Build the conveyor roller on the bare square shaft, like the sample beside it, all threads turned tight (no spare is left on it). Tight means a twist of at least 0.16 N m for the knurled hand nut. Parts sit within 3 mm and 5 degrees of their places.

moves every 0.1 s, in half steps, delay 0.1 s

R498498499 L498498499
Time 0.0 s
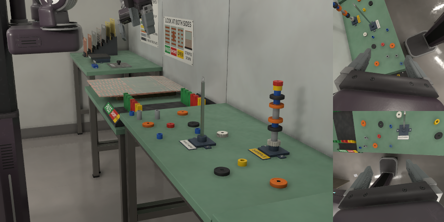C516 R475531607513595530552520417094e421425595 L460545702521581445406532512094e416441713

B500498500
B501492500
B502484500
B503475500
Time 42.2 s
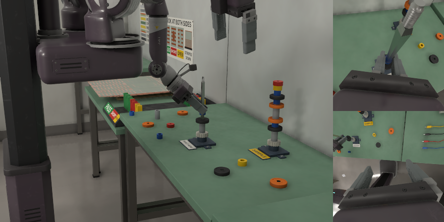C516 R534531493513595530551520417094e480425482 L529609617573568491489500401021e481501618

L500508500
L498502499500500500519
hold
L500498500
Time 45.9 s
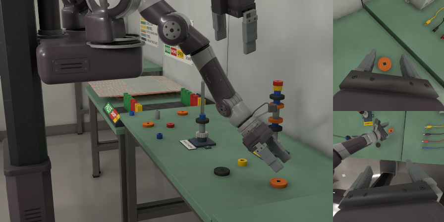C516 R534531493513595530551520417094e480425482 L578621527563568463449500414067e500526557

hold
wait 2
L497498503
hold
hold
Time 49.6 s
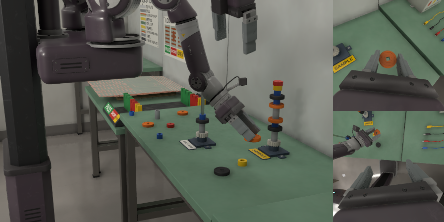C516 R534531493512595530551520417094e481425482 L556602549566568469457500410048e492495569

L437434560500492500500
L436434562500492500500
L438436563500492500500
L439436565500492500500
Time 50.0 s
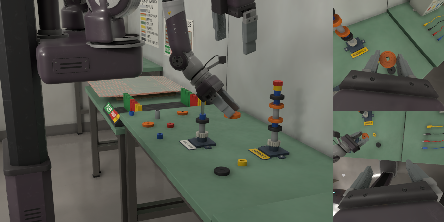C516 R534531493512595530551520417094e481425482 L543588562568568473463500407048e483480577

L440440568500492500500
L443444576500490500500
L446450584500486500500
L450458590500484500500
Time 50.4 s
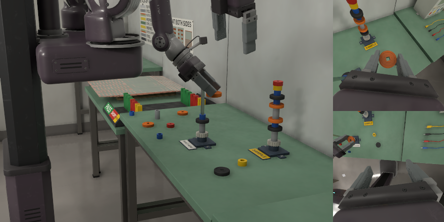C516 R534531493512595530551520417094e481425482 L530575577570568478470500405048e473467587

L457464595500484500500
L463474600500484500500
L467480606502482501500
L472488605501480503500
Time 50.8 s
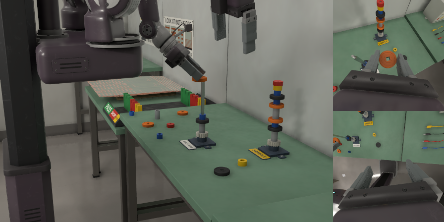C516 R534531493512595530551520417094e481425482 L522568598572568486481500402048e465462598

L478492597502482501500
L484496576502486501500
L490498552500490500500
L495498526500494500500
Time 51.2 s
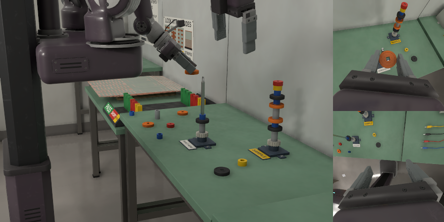C516 R534531493513595530551520417094e481425482 L518567616573568494492500400048e461462605

hold
hold
L498498499
hold
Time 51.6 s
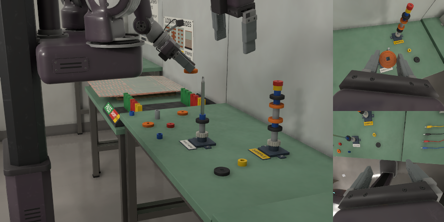C516 R534531493513595530551520417094e480425482 L517567618573568495494500400048e461462605

hold
L516500498
L534500497500498500500
L545502496
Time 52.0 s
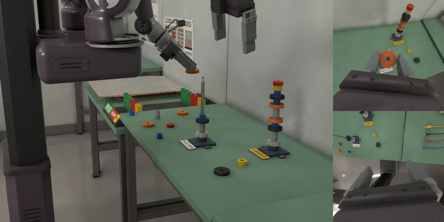C516 R534530493513595530551520417094e480425482 L521568618573568496494500400048e463462605

L545504496
L532510496
L514514497
L503520499
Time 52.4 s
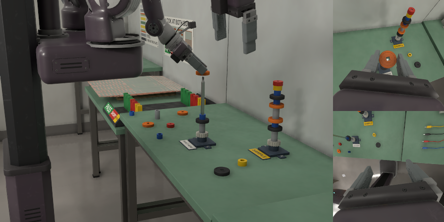C516 R534531493513595530551520417094e480425482 L529570618573568496495500400048e468465604

L498526499
L496530498
L497532501
L498536499
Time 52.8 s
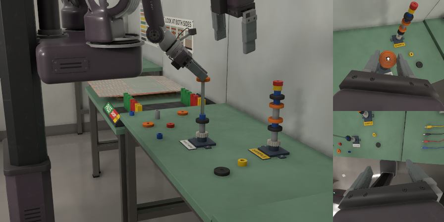C516 R534531493513595530551520417094e480425482 L528577617573568496495500400048e470471606

L500540500
L499554502
L499568502
L500576500500498500500
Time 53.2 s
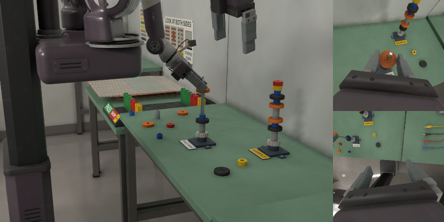C516 R534530493513595530551520417094e480425482 L528587617573568496494500400048e472479608

L500574500
L499564502
L499550502
L499532502
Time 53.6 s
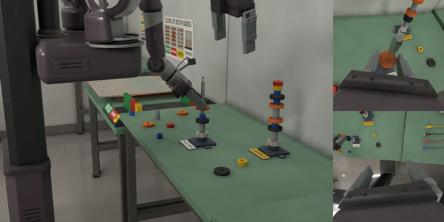C516 R534531493513595530551520417094e480425482 L528604617573568496495500400048e475496610

L499518502
L499508502
L499502502502500501520
hold
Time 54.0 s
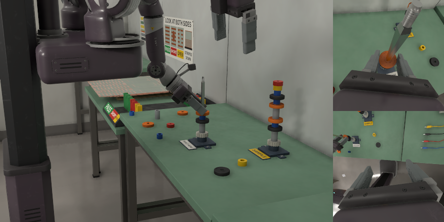C516 R534531493513595530551520417094e481425482 L528606617573568496495500400053e475499611

hold
hold
L497496497
hold
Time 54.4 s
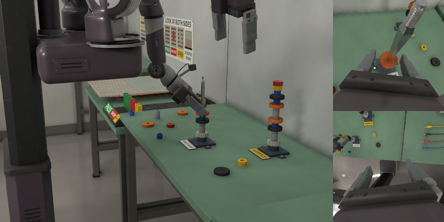C516 R534531493512595530551520417094e481425482 L529606618573568497495500400068e475499610

hold
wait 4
L499498497
hold
hold
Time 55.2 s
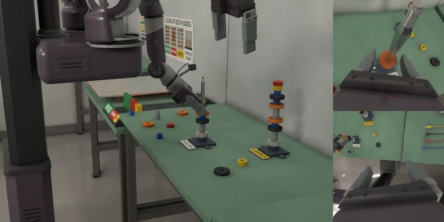C516 R534531493513595530551520417094e480425482 L529606617573568497495500400068e475499610

hold
L480492500
L458486501
L437478505
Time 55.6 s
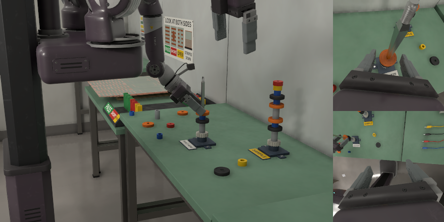C516 R535531493512595530551520417094e480425482 L524605618573568497495500400068e473497611

L423476512500498500496
L425488542499492502500
L434502572499486502494
L448514591498482504500
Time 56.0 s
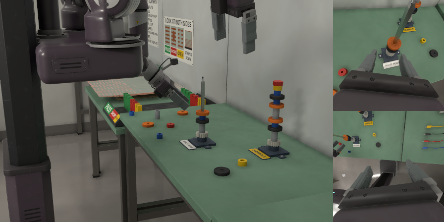C516 R534531493513595530551520417094e481425482 L511602624573569499499500400061e465493616

L461522601500480504496
L465524607500478504500
L465522605500478504497
L463522606500478504500
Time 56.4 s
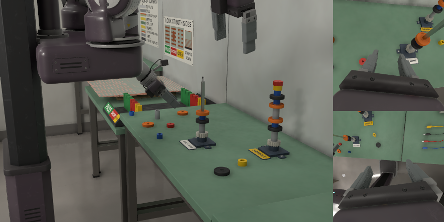C516 R534531494513595530551520417094e481425482 L501607648570571510515499401054e454499628

L463524606500476504496
L463524606499476506500
L464522604499478506496
L462522603500478504500
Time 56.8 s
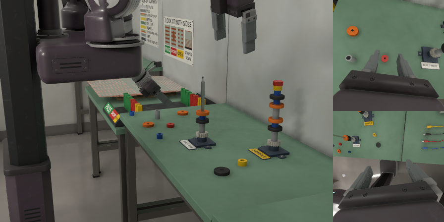C516 R534530494513595530551520417094e481425482 L495612668566573519529499404046e450504633

L463522601500478504497
L464520598500478504500
L467518590500480504500
L474514569500484504500
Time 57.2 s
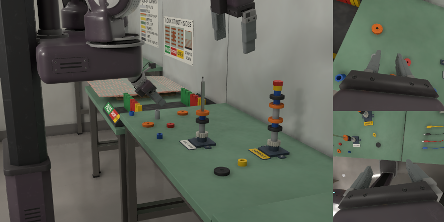C516 R534530494513595530551520417094e480425482 L486618692560575529545499411043e445514641

L484508547501488503500
L492502523
L498498506502498501497
L500496500502498501497
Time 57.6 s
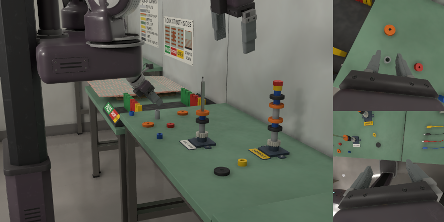C516 R534531494513595530551520417094e481425482 L484620698557576532549500413043e444517643

hold
L499498497500500500500
hold
hold
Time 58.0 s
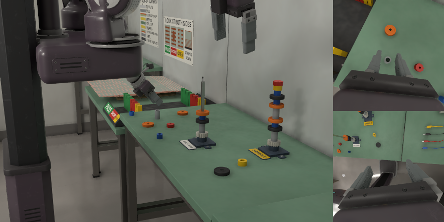C516 R534531494513595530551520416094e480425482 L484620698557576532550500413040e444517643

hold
hold
hold
L501496498
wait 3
L503514497
L506532496
L506546496
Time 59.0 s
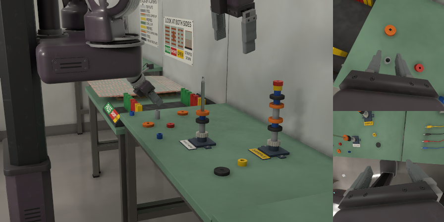C516 R534530494513595530551520417094e480425482 L485622698557576532550500413040e445521642

L501550498
L499542497
L499528497
L499512497
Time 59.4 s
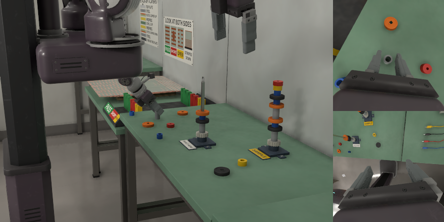C516 R534530494513595530551520416094e480425482 L485632698557576532549500413040e445532640

hold
hold
L500498500500500500460
hold
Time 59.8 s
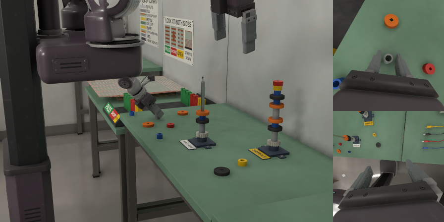C516 R534531494513595530551520416094e480425482 L485633698557576532550500413035e445533640

hold
hold
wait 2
L499478497
L501456494
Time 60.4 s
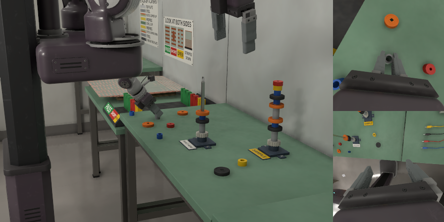C516 R534531494513595530551520416094e480425482 L485633698557576532550500413021e445533640

L507434479500504500500
L517422461500508500500
L527424438500510500500
L535434419498514499500
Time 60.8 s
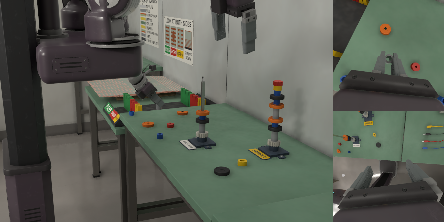C516 R534531494513595530551519416094e481425482 L489617691558576531546501411021e447512640

L538438412498516499500
L539440410498516499500
L539440410498516499500
L539440410498518499500
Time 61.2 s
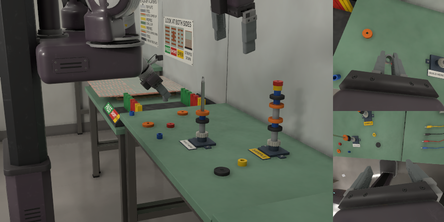C516 R534531494513595530551519416094e481425482 L497604673561576524536501407021e452496633

L539440410498518499500
L539440410498516499500
L539440410498516499500
L539440410499516497500
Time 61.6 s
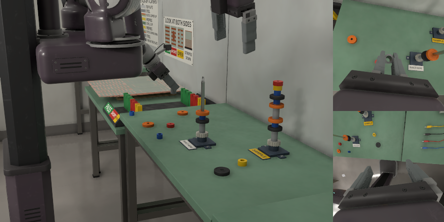C516 R534531493513595530551519416094e481425482 L504593656563576518527501404021e456485625

Re500502500 L539438410499516497500e522438455
L536440411498516499500
L536440411498516499500
L536440411498516499500
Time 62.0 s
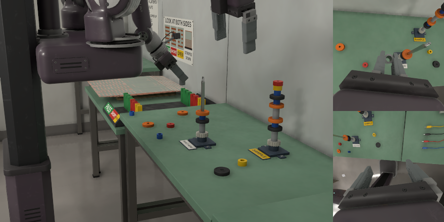C516 R534531493513595530551519416094e480425482 L513578635565576510515501401021e461469611

L535442415498516499500
L532444422498516499500
L525458441498512499500
L515472461500508500500
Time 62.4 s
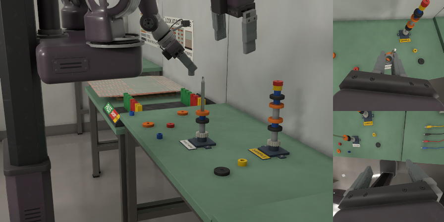C516 R534531493513595530551520417094e480425482 L519568621565576504505500400021e463460602

L507486479
hold
hold
hold
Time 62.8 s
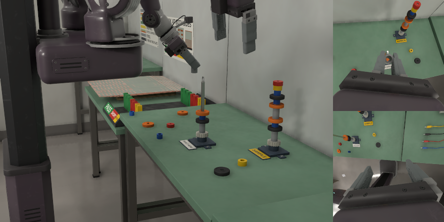C516 R534531493513595530551520417094e480425482 L521566617565576502503500400021e463457598

hold
hold
L497498501
hold
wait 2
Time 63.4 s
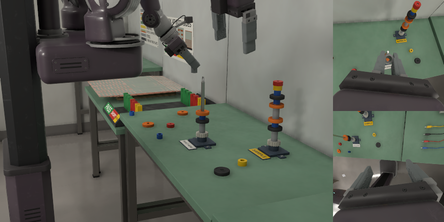C516 R534531493513595530551520417094e480425482 L521566617565576502503500400021e463457598

L515500500
L530502502
L536506502
L532512501
L519514502
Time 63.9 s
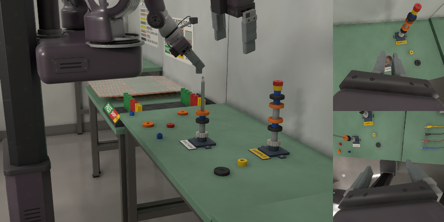C516 R534531493513595530551520417094e480425482 L527567618565576502503500400021e467460599

L504516500
L498524499
L496534498
L498540499
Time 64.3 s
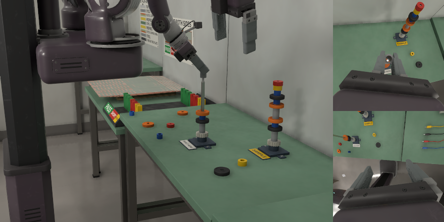C516 R534531493513595530551520417094e480425482 L529572618565576502503500400021e470465600

L497546501
L499556502
L499566502
L499570502
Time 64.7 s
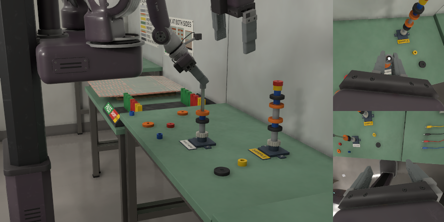C516 R534531493513595530551520417094e480425482 L529582618565576502503500400021e472473602

L499570502
L499558502
L499544502
L499528502
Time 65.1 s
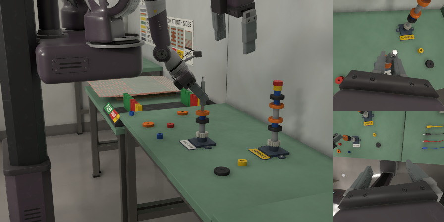C516 R534531493513595530551520417094e480425482 L529597618565576502503500400021e475486605

L499516502
L499508502
L499502502500500500520
hold
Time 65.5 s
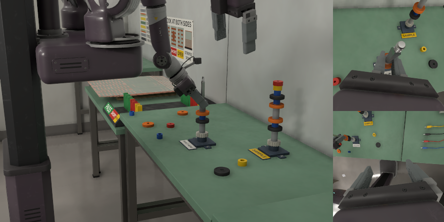C516 R534531493513595530551520417094e480425482 L529602618565576502503500400021e476491605

hold
hold
hold
hold
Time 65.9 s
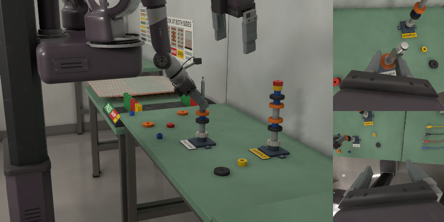C516 R534531493513595530551520417094e480425482 L529602618565576502503500400041e476491605

hold
L481492498
L461486499
L440478498
L422478503500500500503
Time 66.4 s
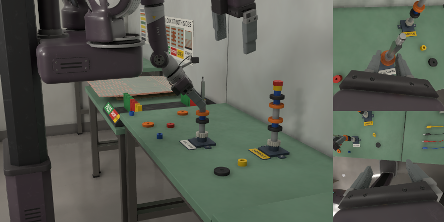C516 R535531493512595530551520417094e480425482 L525600618565576502503500400041e474489606

L417492525500496500500
L420508548499490502506
L429524567499486502500
L439536580499486502505
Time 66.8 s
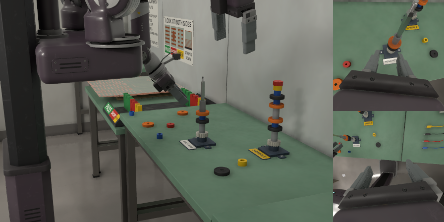C516 R534531493513595530551520417094e480425482 L507599625565576505508500400048e461488615

L443540586499484502500
L444540585501484503504
L442538584501484503500
L442538584501484503505
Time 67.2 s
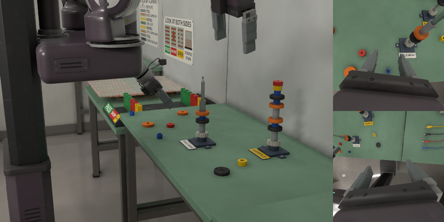C516 R534531494513595530551520417094e480425482 L495608643564576512519499402057e451496625

L442538584500482504500
L443538582500484504504
L445536581501484503500
L449534574501484503500
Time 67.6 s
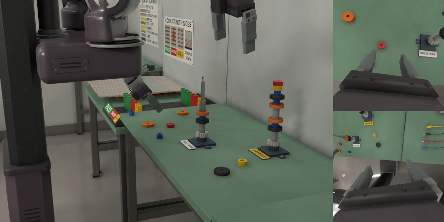C516 R534530493513595530551520417094e480425482 L483616661561577518530499404066e443506633

L461526555501488503500
L474514535501492503500
L486506518
hold
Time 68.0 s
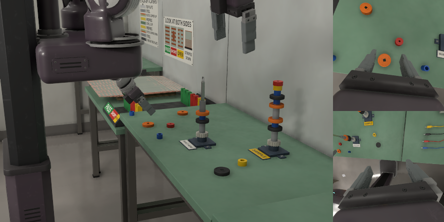C516 R534530494513595530551520417094e480425482 L476621671558578523537499407066e439510636

hold
hold
hold
L502514501
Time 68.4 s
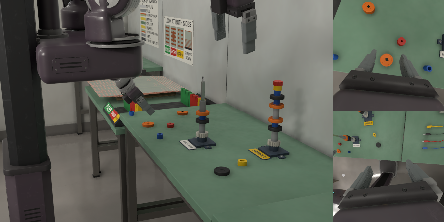C516 R534531494513595530551520417094e480425482 L475622672558578523537500407066e439510636

L502532501
L503546499
L501552498
L499542497
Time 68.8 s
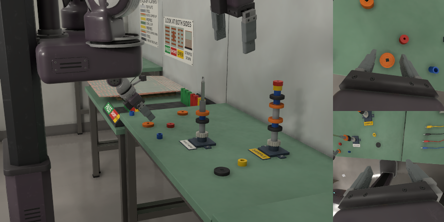C516 R534530494513595530551520417094e480425482 L476631672558578523537500407066e439520636

L499526497
L498512499
L499502497
hold
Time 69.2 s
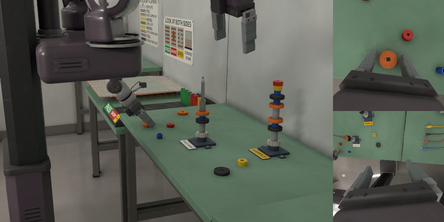C516 R534530494513595530551520417094e480425482 L476635672558578523537500407066e439524635

L501498498500500500460
L500498500500500500460
L500498500500500500460
L499498497500500500490
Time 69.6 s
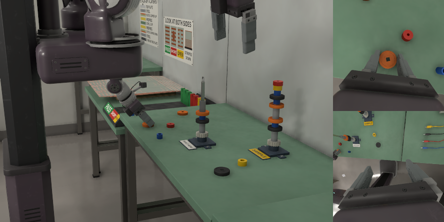C516 R534530494513595530551520417094e480425482 L476635672558578523537500407048e439524635

L499498497500500500490
L501498498500500500490
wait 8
L499480497
L502460494
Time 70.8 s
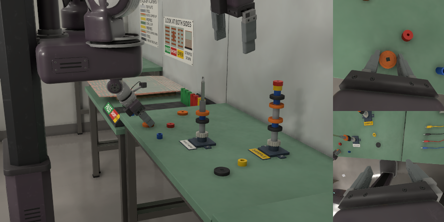C516 R534531494513595530551520416094e480425482 L476635672558578523537500407048e439523635

L511436485500502500500
L519420471501506498500
L532420455501510498500
L545428441500512500500
